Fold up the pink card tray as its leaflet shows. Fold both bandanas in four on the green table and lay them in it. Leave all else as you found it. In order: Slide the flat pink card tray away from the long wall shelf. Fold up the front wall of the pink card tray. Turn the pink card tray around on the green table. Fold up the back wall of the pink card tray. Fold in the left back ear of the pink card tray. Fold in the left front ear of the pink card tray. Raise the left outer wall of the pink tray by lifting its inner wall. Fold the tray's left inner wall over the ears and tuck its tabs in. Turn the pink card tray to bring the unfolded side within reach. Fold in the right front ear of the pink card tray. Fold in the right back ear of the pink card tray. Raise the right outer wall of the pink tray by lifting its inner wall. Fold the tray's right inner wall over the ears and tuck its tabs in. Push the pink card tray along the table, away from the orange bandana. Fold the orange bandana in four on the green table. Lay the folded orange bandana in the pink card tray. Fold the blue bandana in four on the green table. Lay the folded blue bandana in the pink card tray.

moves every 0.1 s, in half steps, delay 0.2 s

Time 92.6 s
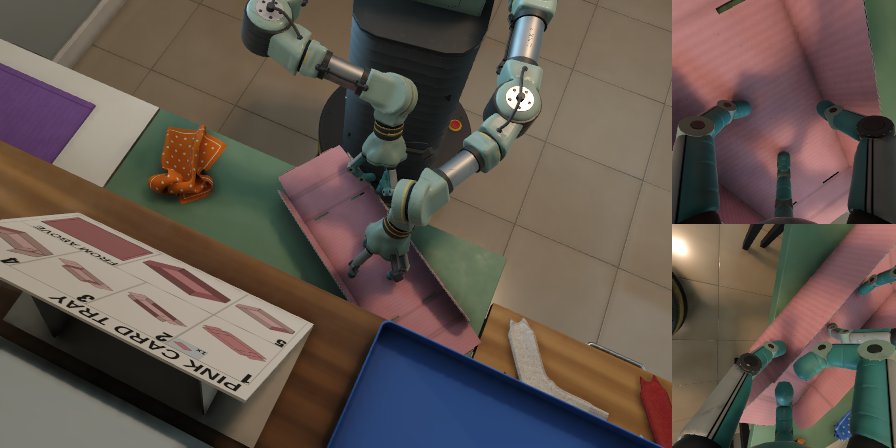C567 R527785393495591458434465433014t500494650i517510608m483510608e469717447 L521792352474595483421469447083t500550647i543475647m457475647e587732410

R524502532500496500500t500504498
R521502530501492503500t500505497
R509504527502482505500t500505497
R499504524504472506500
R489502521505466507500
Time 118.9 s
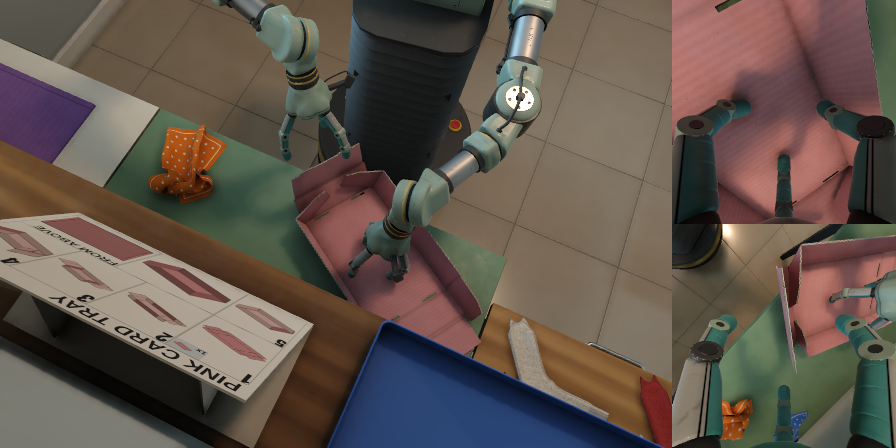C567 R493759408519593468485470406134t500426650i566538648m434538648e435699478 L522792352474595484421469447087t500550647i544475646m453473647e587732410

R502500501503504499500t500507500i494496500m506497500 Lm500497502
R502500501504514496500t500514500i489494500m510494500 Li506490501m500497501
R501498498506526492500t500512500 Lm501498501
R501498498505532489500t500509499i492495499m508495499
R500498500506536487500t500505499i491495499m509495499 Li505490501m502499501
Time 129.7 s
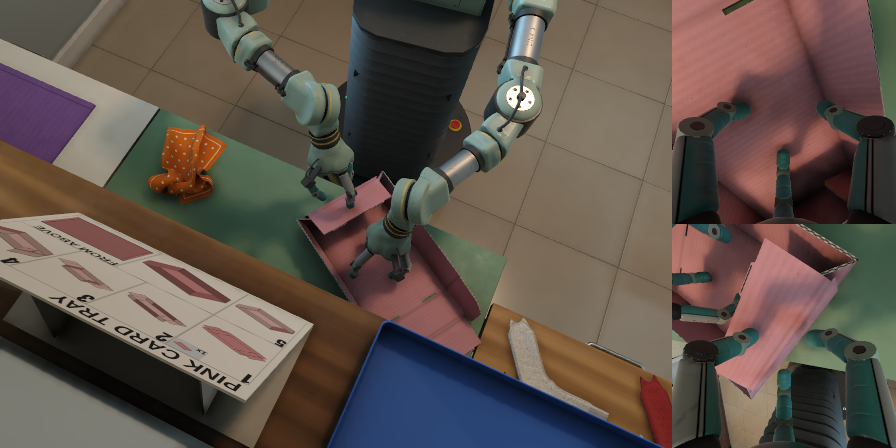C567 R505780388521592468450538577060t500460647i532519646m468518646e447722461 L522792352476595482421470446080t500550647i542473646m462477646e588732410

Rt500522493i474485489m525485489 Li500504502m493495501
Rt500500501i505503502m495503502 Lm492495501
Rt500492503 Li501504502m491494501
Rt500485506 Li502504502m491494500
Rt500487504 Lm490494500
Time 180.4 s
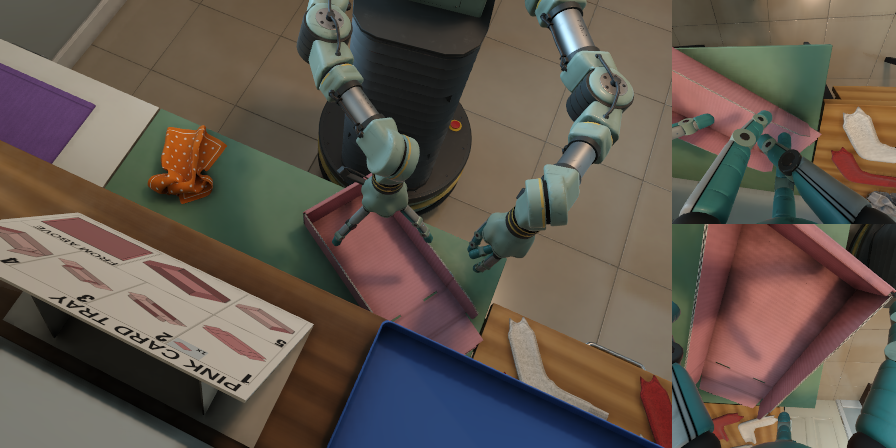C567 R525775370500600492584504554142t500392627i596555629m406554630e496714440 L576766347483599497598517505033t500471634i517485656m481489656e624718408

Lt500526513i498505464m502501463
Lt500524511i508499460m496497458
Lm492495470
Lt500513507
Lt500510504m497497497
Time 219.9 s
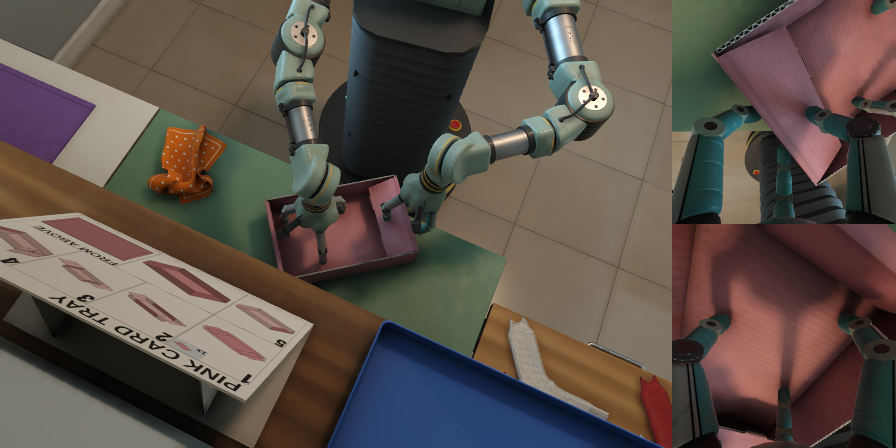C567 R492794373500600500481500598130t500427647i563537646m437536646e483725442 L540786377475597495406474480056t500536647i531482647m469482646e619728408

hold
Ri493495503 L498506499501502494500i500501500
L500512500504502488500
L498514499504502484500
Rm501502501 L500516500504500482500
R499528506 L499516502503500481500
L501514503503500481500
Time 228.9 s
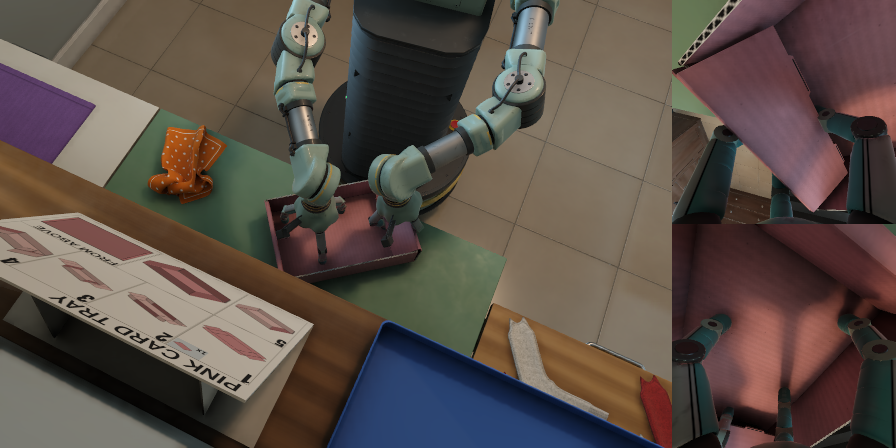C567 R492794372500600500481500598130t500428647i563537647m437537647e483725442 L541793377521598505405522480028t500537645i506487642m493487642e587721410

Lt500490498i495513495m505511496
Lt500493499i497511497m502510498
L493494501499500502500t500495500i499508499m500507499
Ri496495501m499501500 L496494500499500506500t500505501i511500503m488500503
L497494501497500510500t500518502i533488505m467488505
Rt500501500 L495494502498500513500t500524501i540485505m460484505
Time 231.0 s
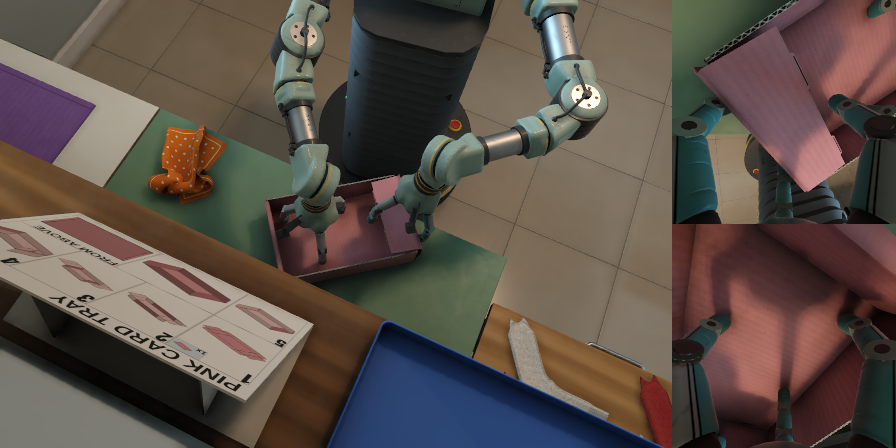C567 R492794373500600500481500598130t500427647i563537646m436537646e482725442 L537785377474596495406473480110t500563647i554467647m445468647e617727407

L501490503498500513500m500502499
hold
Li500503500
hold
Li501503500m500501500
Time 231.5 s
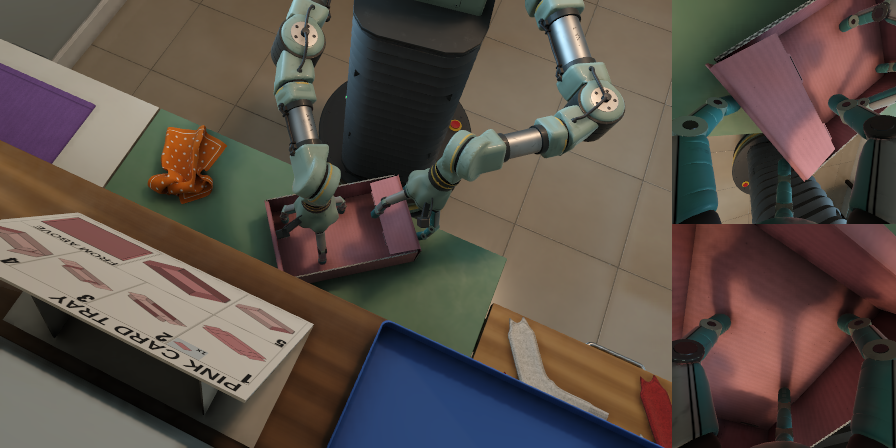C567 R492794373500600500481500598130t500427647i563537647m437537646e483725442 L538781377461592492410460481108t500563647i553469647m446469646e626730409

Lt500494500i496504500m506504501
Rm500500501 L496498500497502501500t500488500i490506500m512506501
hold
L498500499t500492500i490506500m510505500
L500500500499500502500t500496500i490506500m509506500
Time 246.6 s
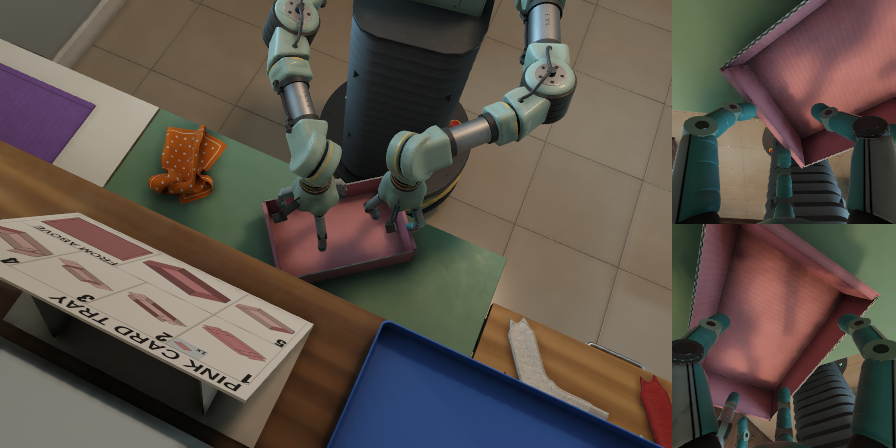C567 R491774373500600500481500598130t500427647i563537647m437536647e480712443 L535777376500600500402500480070t500543646i538478646m462479647e597713409

R447488529
R436488535
R428488537
R418488539
R412486541
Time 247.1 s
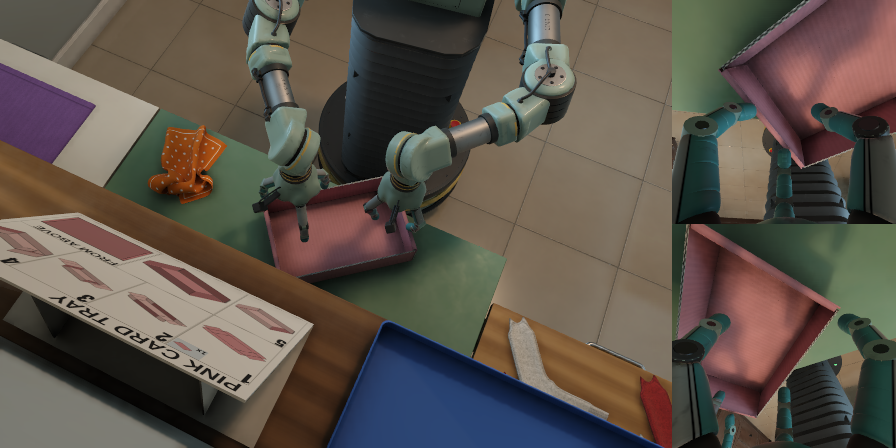C567 R481771378500600500481500598130t500427647i563537647m437536646e470708448 L534777376500600500402500480070t500543646i538478646m462479647e597713409

R406484545
R405484546
R402482547
R400482548
R400482548
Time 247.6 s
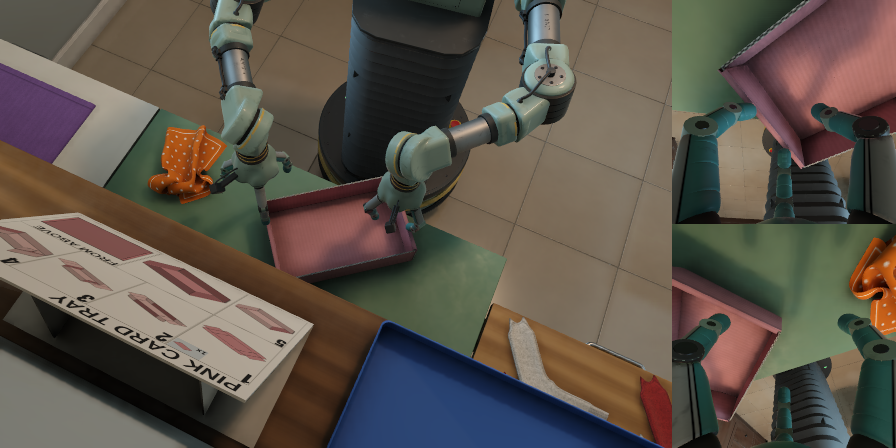C567 R460768386500600500481500598130t500427647i563537647m437536646e454706457 L534777376500600500402500480070t500543646i538478646m462479647e597713409

R400484548
R403484546
R408484546
R412484541
R418484539
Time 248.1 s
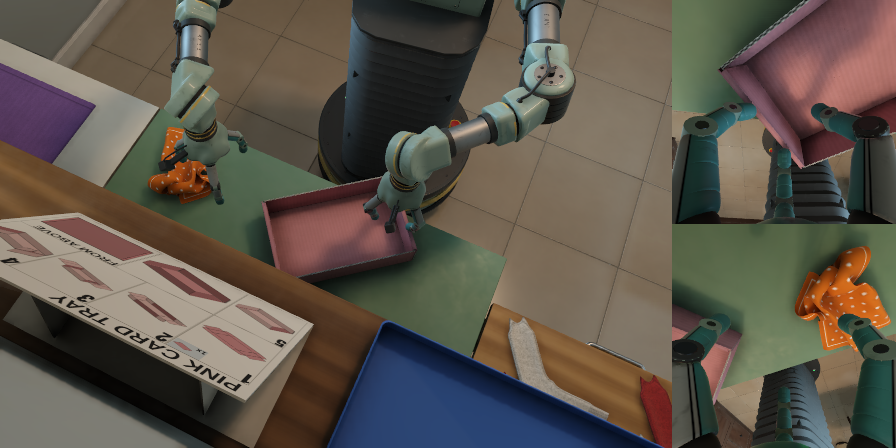C567 R437765396500600500481500598130t500427647i563537647m437536646e443704467 L534777376500600500402500480070t500543646i538478646m462479647e597713409

R426486537
R434486534
R445488530
R454488524
R466492519
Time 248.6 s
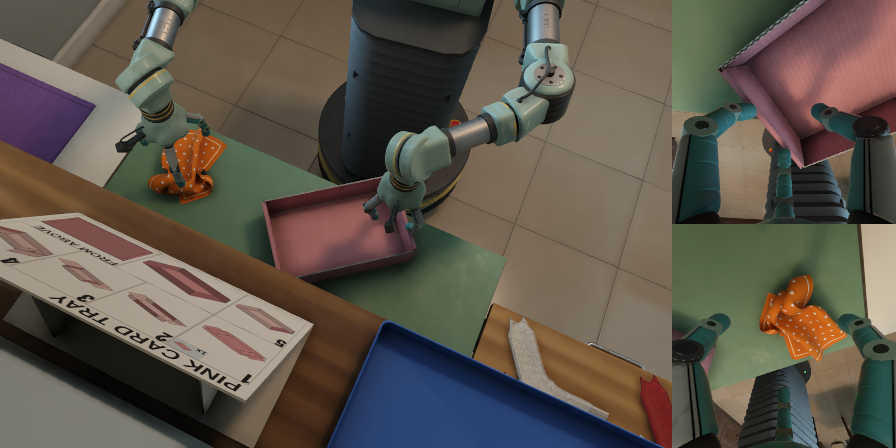C567 R417762404500600500481500598130t500427647i563537647m437536646e439704472 L534777376500600500402500480070t500543646i538478646m462479647e597713409

R478494513
R491496509
hold
hold
R504496504
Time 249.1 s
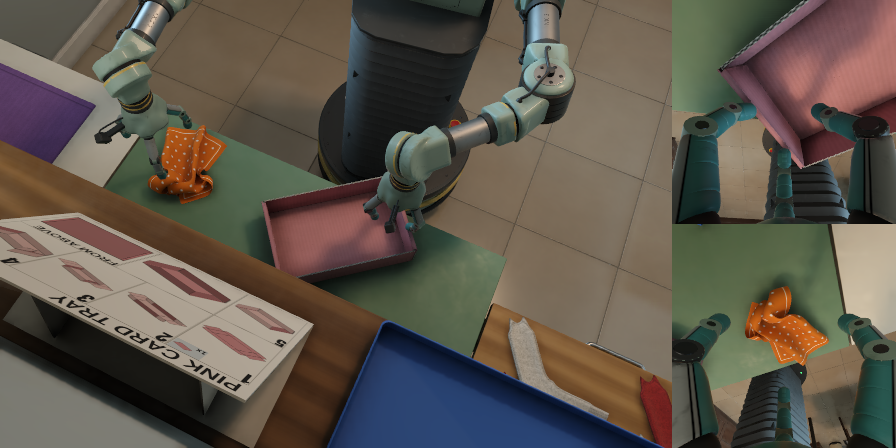C567 R409761407500600500481500598130t500427647i563537647m437536646e438704473 L534777376500600500402500480070t500543646i538478646m462479647e597713409

hold
hold
hold
hold
R510496503
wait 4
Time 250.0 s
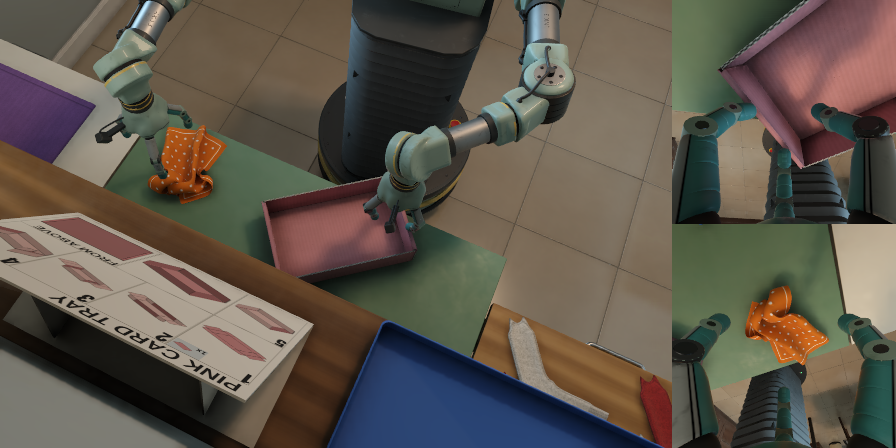C567 R410761407500600500480500598130t500427647i563537647m437536646e438704473 L534777376500600500402500480070t500543646i538478646m462479647e597713409

hold
R506498505 L504498504 B501500500
R510498507 L507498508 B503500499
R510498507 L509498509 B504500498
R513498506500498500500 L511498510 B505499498
R513498509 L514496512500498500500 B506499498
R514496512 L517496515 B507499497
R516496513500498500500 L518498518500498500500 B507499497
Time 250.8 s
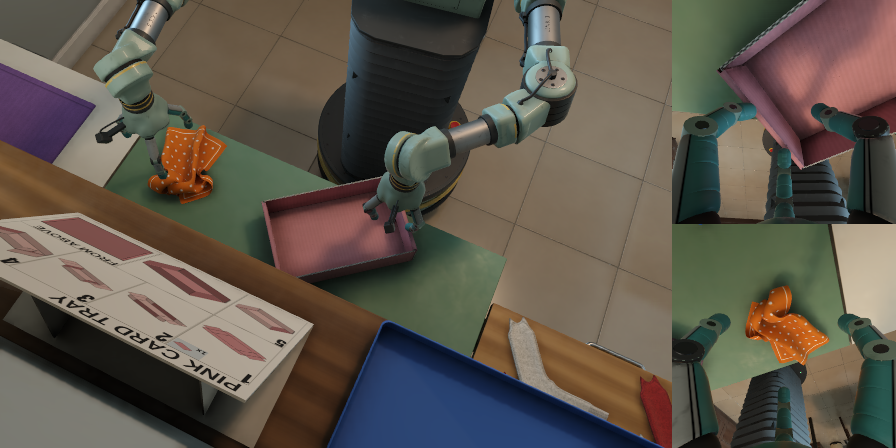C567 R410761407500600500481500598130t500427647i563537647m437536646e436704474 L534777376500600500402500480070t500543646i538478646m462479647e597713407

R520496514 L520498519 B508499497
R521496515500498500500 L521498521500498500500 B510499496
R522496513500498500500 L522498522500498500500 B511499495
R522498513 L524498523 B512499496
R523498516500498500500 L527498527500498500500e530510497 B513499496
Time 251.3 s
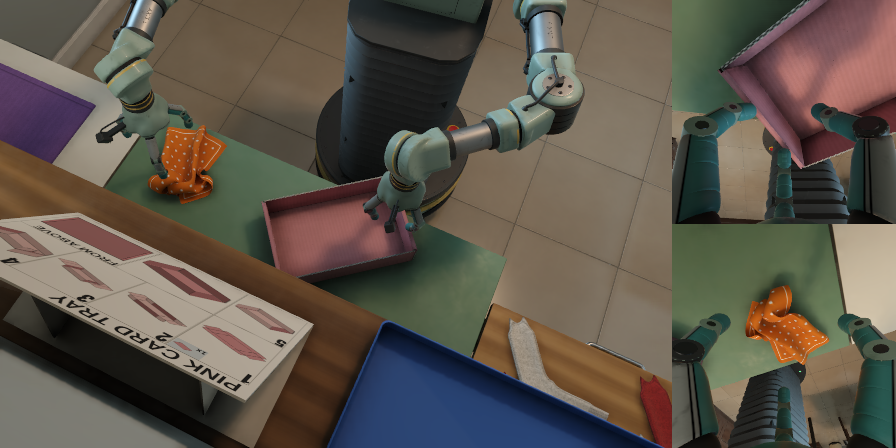C567 R410761408500600500480500598130t500427647i563537647m437536646e431702476 L534777376500600500402500480070t500543646i538478646m462479647e600713402

R527496518500498500500 L529496528500496500500 B513499495
R527496518500496500500 L529498530 B514498494
R529496519 L531496531500496500500 B515498494
R528498521500498500500 L531498531 B515498494
R529498519500498500500 L531500531500498500500 B515499494
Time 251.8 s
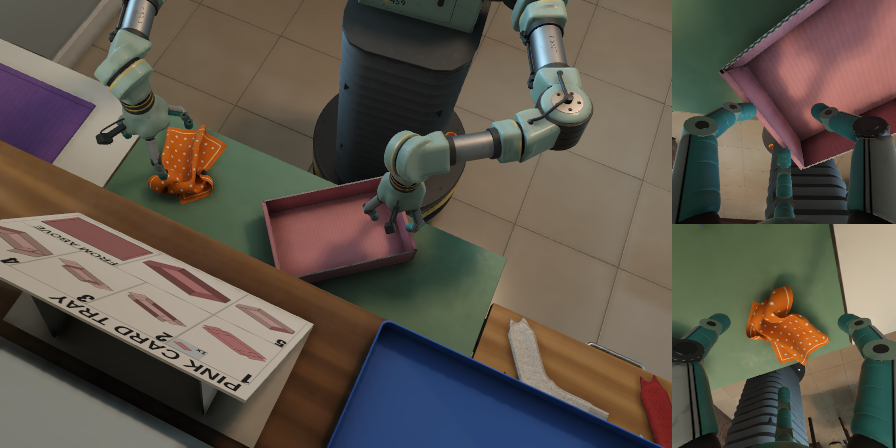C567 R410761407500600500480500598130t500427647i563537647m437536646e423701477 L534777376500600500402500480070t500543646i538478646m462479647e602714392

R532496521500496500500 L534498535500498500500 B516498494
R531494522500496500500 L536498536502496501500 B516498494
R531496522500496500500 L534498535502496501500 B517498494
R529498521 L534498535500496500500 B517499493
R532498521500496500500 L535498533500496500500 B517498493
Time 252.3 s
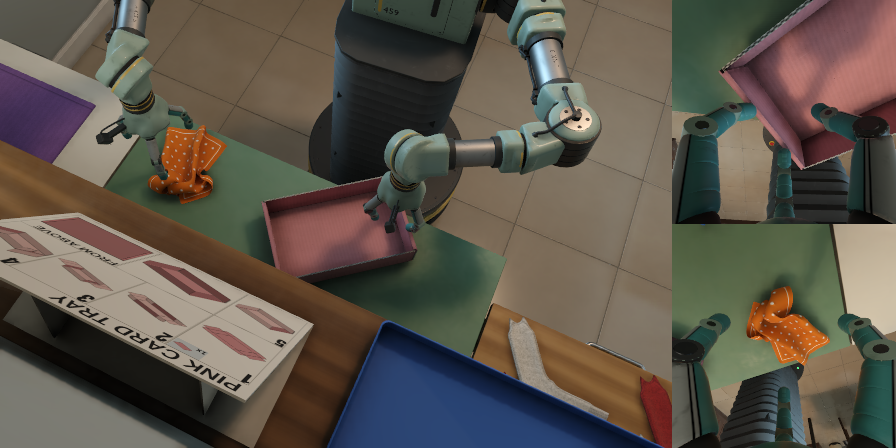C567 R410761407500600500480500598130t500427647i563537647m437536646e417700478 L534777376500600500402500480070t500543646i538478646m462479647e604714385

R532498521 L536498536 B517498493
R531496522500496500500 L536496536500496500500 B517498494
R529496521 L534498535 B517498494
R530496520500496500500 L534498535500496500500 B517498494
R530496520 L534498535 B516499493
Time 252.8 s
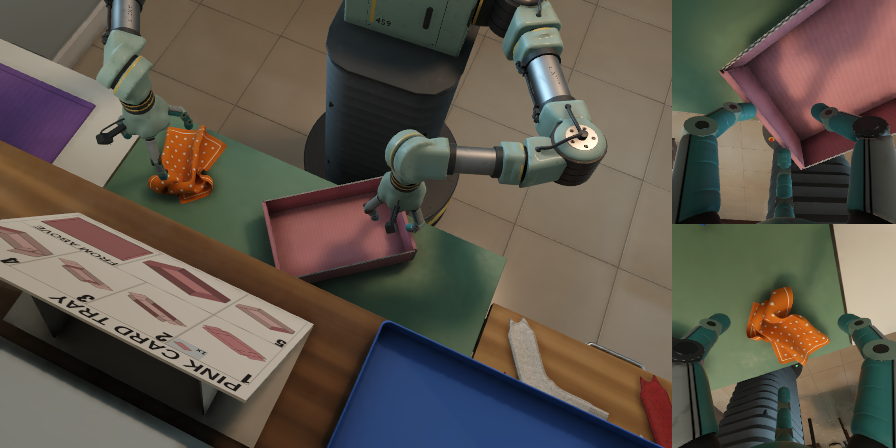C567 R410761407500600500480500598130t500427647i563537647m437536646e409700478 L534777375500600500402500479070t500543646i538478646m462479647e605714375

R530498520 L532498534 B516499493
R529496521500498500500 L533498532502498501500 B516498494
R528496521500496500500 L531498531503496499500 B515498494
R527498518 L529498530501496498500 B514498494
R527496518 L529496530 B514499495
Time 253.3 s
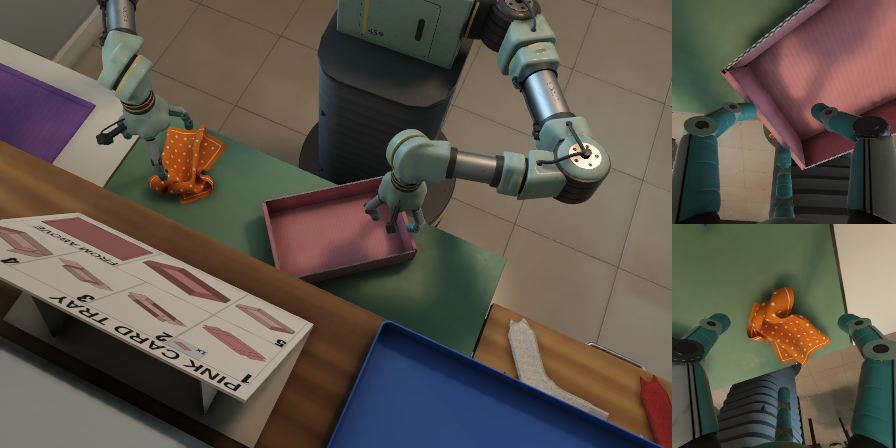C567 R410761407499600500480500598130t500427647i563537647m437536646e405700477 L535777375500600500402500480070t500543646i538478646m462479647e604715368

R527496518501498498500 L528496530500498500500 B513499495
R525496517 L527498527 B513499495
R523498516500496500500 L525500526500496500500 B512499495
R520498514 L522498522 B511499496
R519498512 L521498521 B510499496
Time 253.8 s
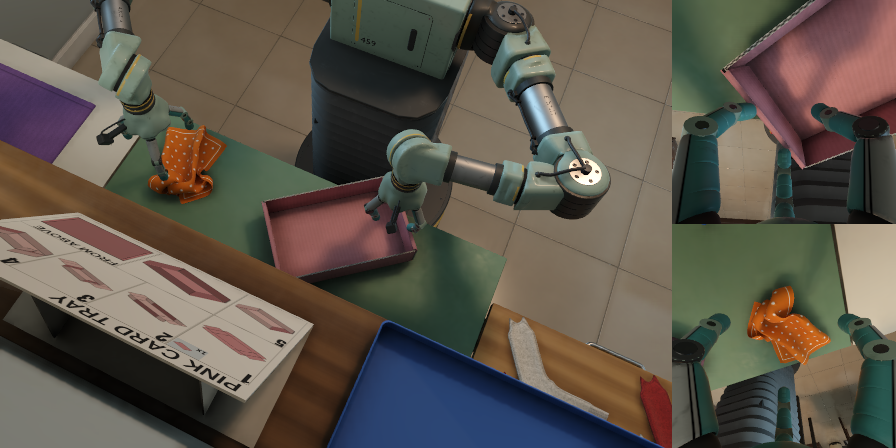C567 R410761407500600500480500598130t500427647i563537647m437536646e400700477 L535777375500600500402500480070t500543646i538478646m462479647e603715361

R516496513500498500500 L520496519500498500500 B509499497
R517496511 L518498518 B508499497
R515496510 L516498517 B507499497
R513496509 L513498513 B506499498
R510498507 L511498510 B504499498
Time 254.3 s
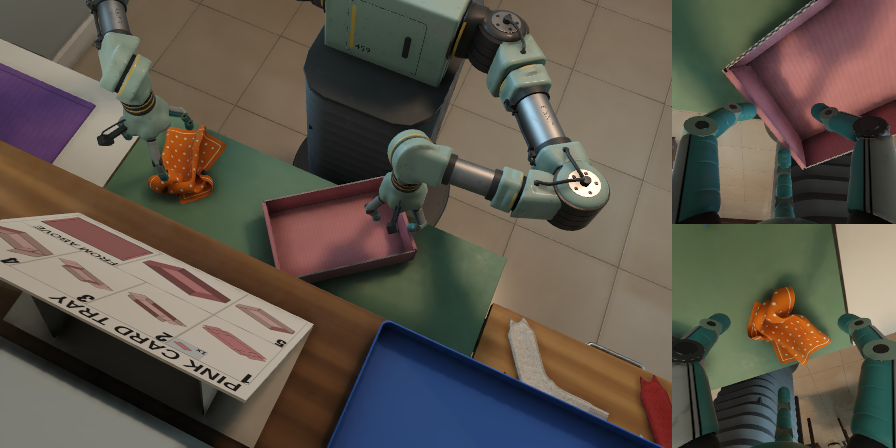C567 R410761406500600500480500598130t500427647i563537647m437536646e397700476 L535777375501600500402501479070t500543646i538478646m462479647e602716356

R508498506500498500500 L509498509 B503500499
L507498508500498500500 B503500499
R505496503
L504498502
hold
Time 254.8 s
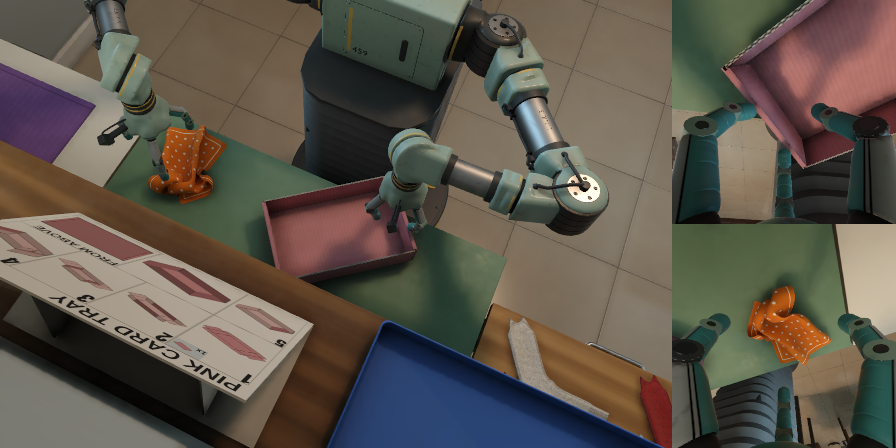C567 R411761407500600500479500598130t500427647i563537647m437536646e396700475 L535777376501600500402501480070t500543646i538478646m462479647e601716354

hold
hold
hold
L500496500500514500500t500504500i503498500m497498500
L496494500500530500500t500512500i510494500m490494500
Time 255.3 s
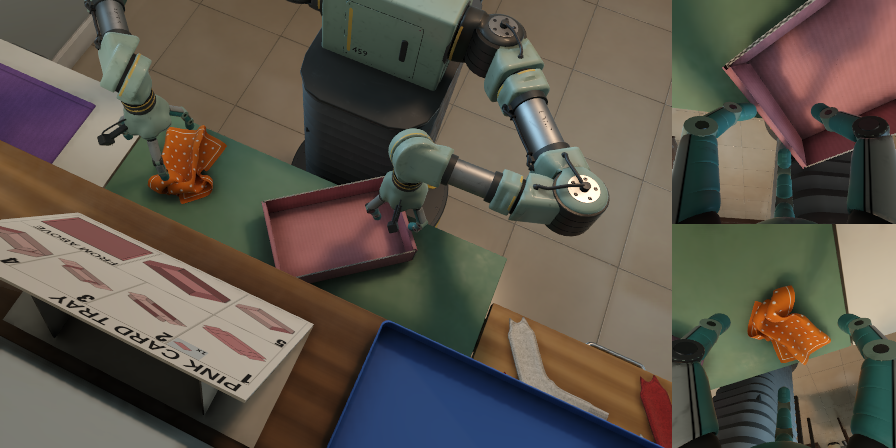C567 R411761406500600500479500598130t500427647i563537647m437536646e396700475 L535777376501600500402501479070t500543646i538478646m462479647e601716354

L490492497500540500500t500520500i517490500m483490500
L487492496500542500500t500526500i522487500m478487500
L481492493500540500500t500527500i521487501m476486500
L477492493500540500500i518489500m482489500
L471492490500540500500t500508500m489493499
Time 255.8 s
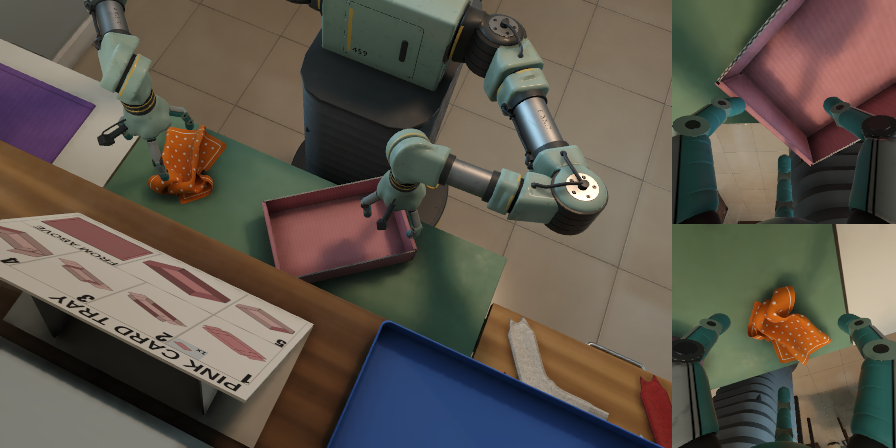C567 R411761406500600500479500598130t500427647i563537647m437536646e396700475 L534776375501600500400501500106t500562647i553470647m448470647e600714354

L468492488500542500500t500505499
L466492487500542500500
L464492487499542502500t500502500
L462494486501540503500
L461494485502540501500
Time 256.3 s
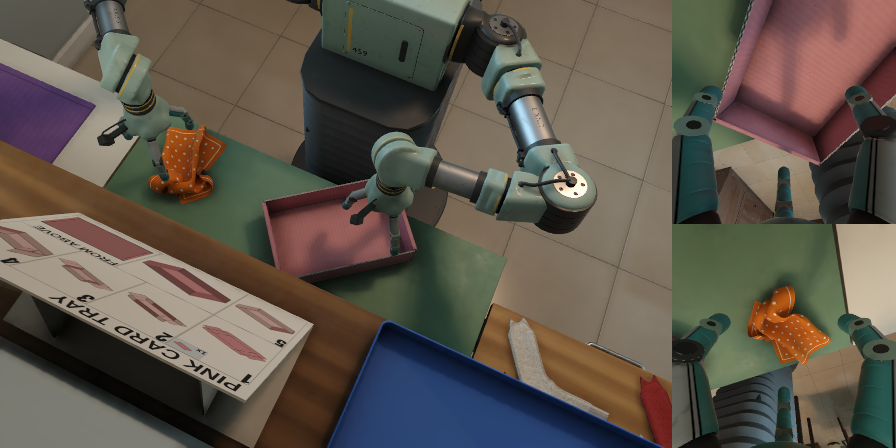C567 R411761406500600500479500598130t500427647i563537647m437536646e396700475 L527775372501600500405501532142t500582646i571459647m429459647e593711353

L461496485500540500500
L459496484500540500500
L460496487499542502500
L462496487499542502500
L464498487499540502500
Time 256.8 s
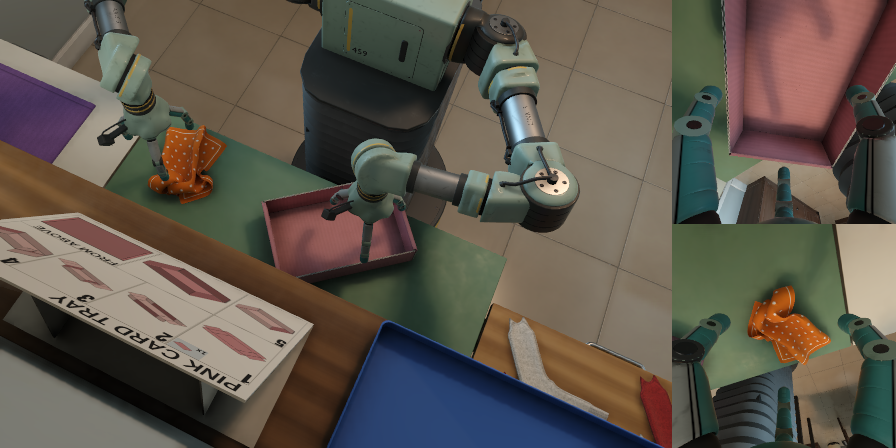C567 R411761406500600500479500598130t500427647i563537647m437536646e396700475 L518774369501600500420500561142t500582647i571459647m429459647e585708352

L466500487500540500500
L470500487500540500500
L474500489500542500500
L478500491499542502500
L481502493499542502500
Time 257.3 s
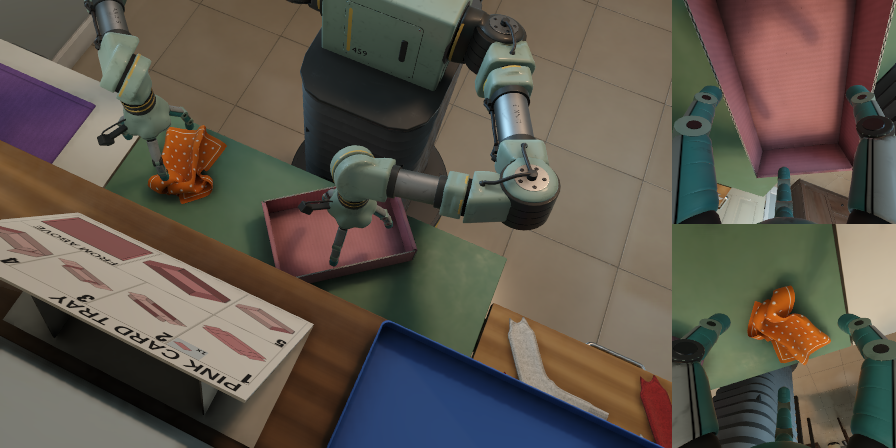C567 R411761406500600500479500598130t500427647i563537647m437536646e396700475 L509774365501600500444500583142t500582647i571459647m429459647e577706353

L487502496500540500500
L492506498500538500500
L498520499500526500500
L503538499
L504552497
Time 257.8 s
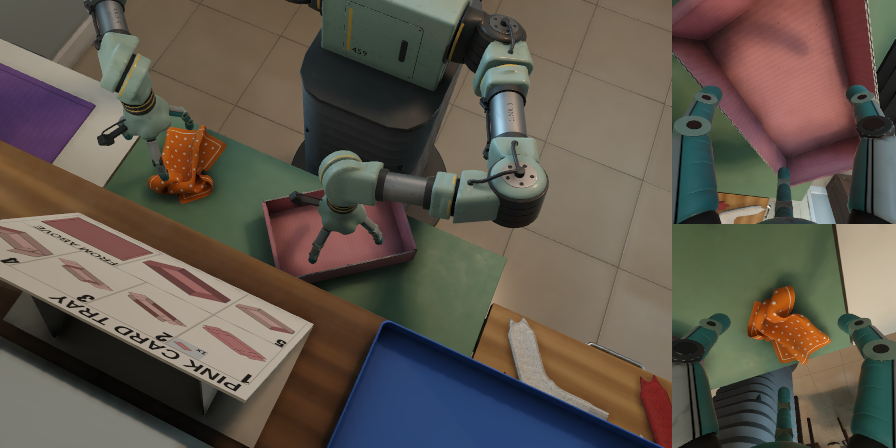C567 R411761406500600500479500598130t500427647i563537647m437536646e396700475 L504775363500600500474500597142t500582647i571459647m429459647e573705353

L504558496
L504556493
L506550492
L504536491
L505520489
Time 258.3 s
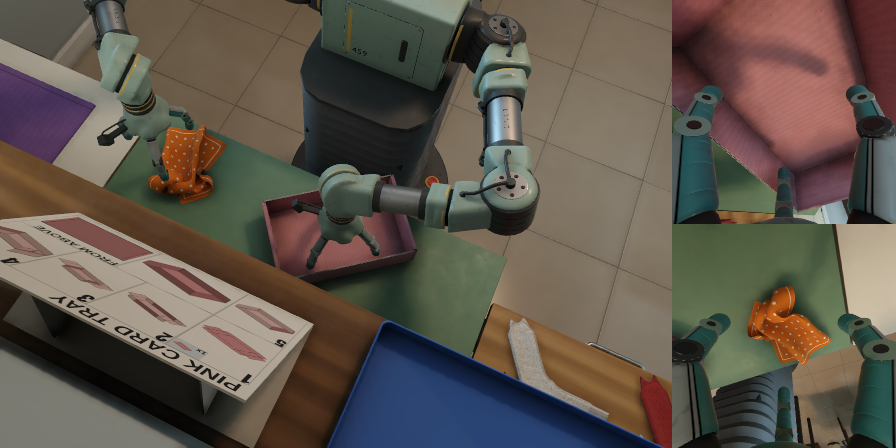C567 R411761406500600500479500598130t500427647i563537647m437536646e396700475 L504787362501600500479500598142t500582647i571459647m429459647e572712352

hold
hold
hold
hold
hold
hold
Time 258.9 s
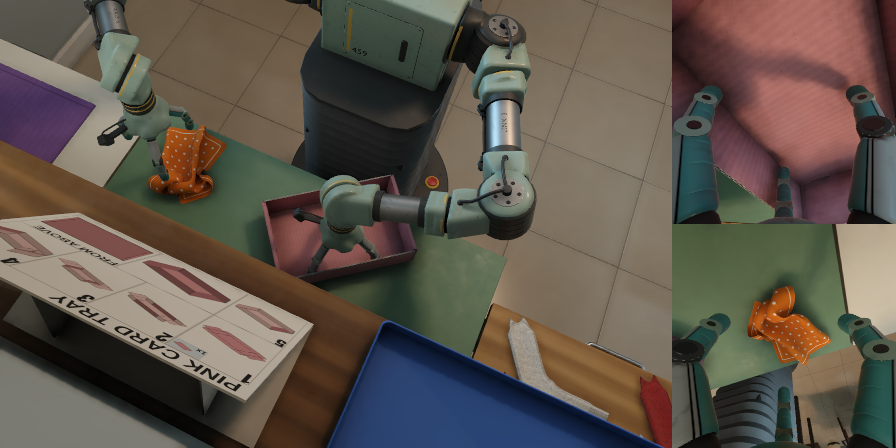C567 R411761406500600500479500598130t500427647i563537647m437536646e396700475 L505792361500600500479500598142t500582647i571459647m429459647e572715352

L504496502
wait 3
L508498493500496500500
L514498485500494500500
L518498478500490500500
L521496477500490500500
L522496473500488500500
L526498471499486502500
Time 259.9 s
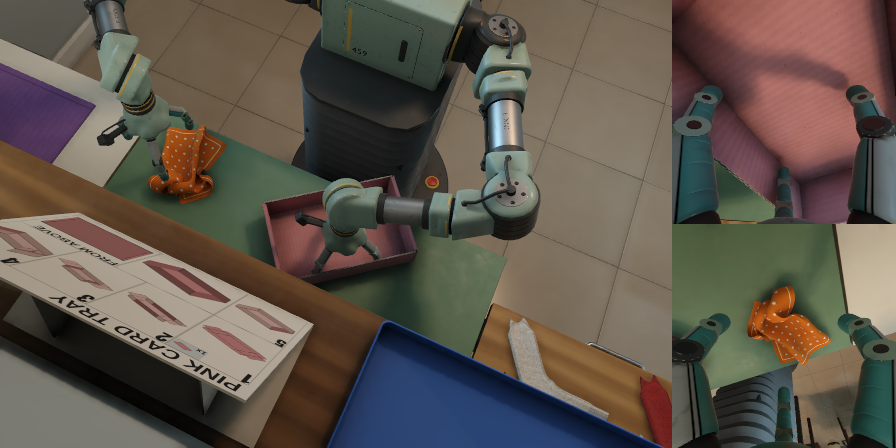C567 R411761406500600500479500598130t500427647i563537647m437536646e396700475 L507792358501600500476500597142t500582647i571459647m429459647e575715352

L527498469499486502500
L530498468500484500500
L531498469500484500500
L533498470500484500500
L536498469500482500500
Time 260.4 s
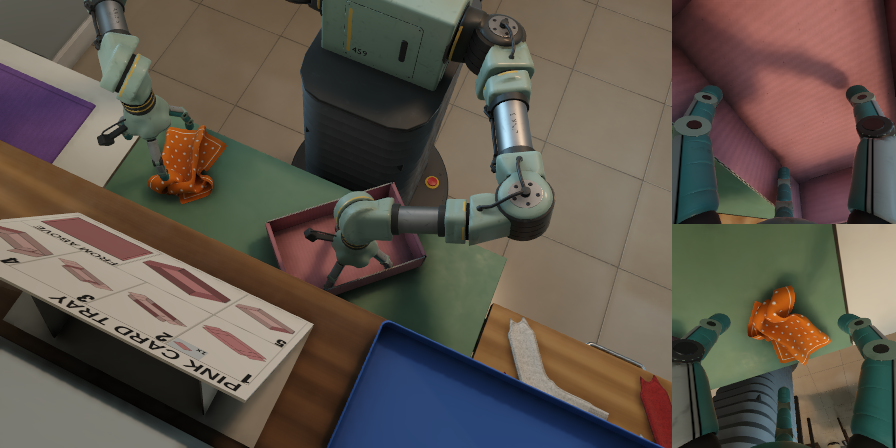C567 R411761406500600500479500598130t500427647i563537647m437536646e396700475 L512792352500600500466500594142t500582647i571459647m429459647e581716351

L537498467500482500500
L541498467500482500500
L541498467500482500500
L545496469500480500500
L545496469500480500500
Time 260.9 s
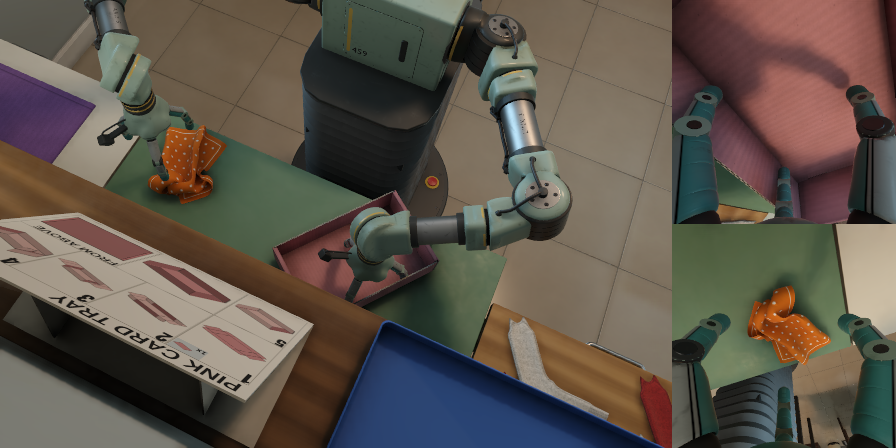C567 R411761406500600500479500598130t500427647i563537647m437536646e396700475 L520792344500600500453500588142t500582647i571459647m429459647e588716352

L547498470500480500500
L548498471500480500500
L548498475500480500500
L548498475500480500500
L549498478500480500500
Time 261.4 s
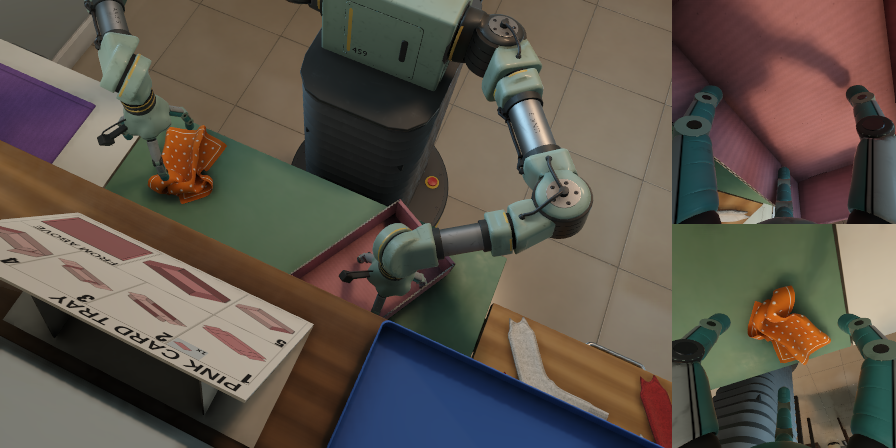C567 R411761406500600500479500598130t500427647i563537647m437536646e396700475 L530792337500600501440500580142t500582647i571459647m429459647e597716353

L549498478500480500500
L550498480498480499500
L550498480498482499500
L551498483500482500500
L550496485500482500500
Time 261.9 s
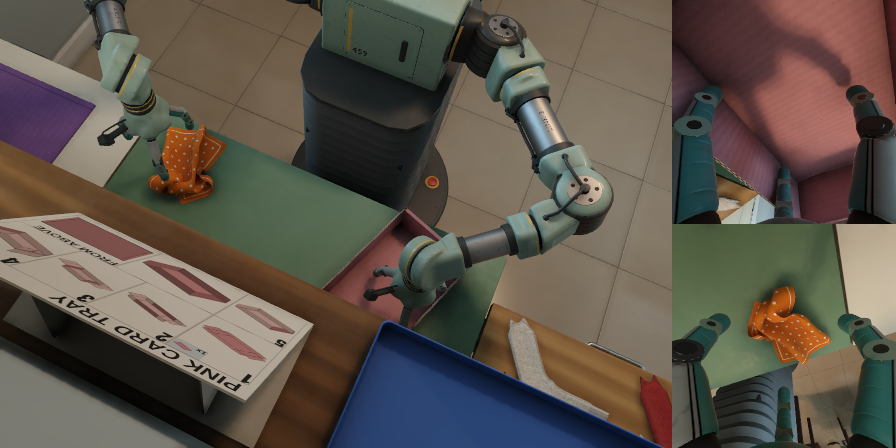C567 R411761406500600500479500598130t500427647i563537647m437536646e396700475 L541792331500600501428500569142t500582647i571459647m429459647e606717355

L548496488500482500500
L546498489500482500500
L545498491500484500500
L542498492500484500500
L541496494500486500500
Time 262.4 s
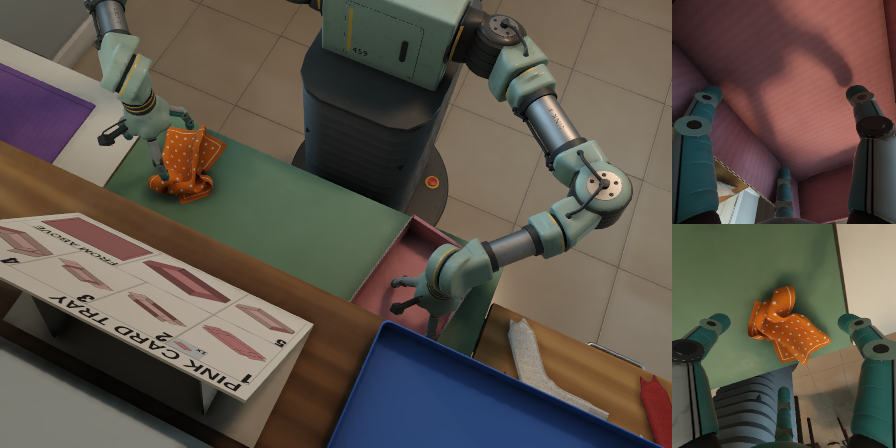C567 R411761406500600500479500598130t500427647i563537647m437536646e396700475 L552792328500600501419500558142t500582647i571459647m429459647e614717358

L538496495498486499500
L538498496498488499500
L535498497500488500500
L530498497500488500500
L525498499500490500500
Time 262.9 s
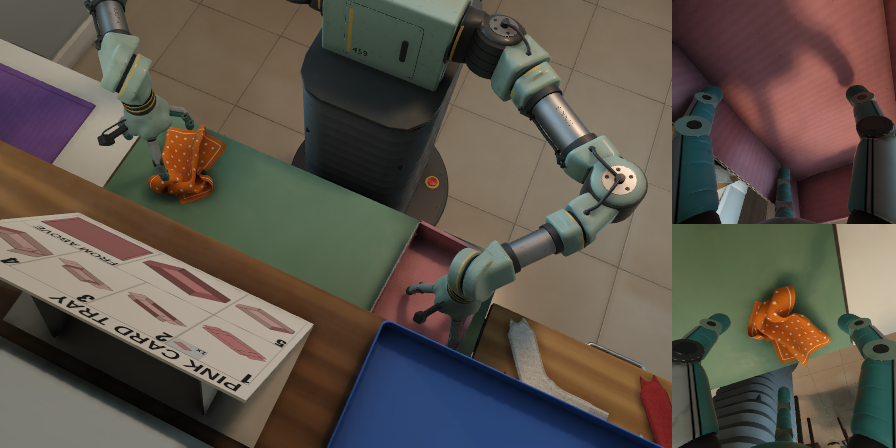C567 R411761406500600500479500598130t500427647i563537647m437536646e396700475 L561792326500600500413500549142t500582647i571459647m429459647e621718360

L516498499
L508498502
hold
hold
hold
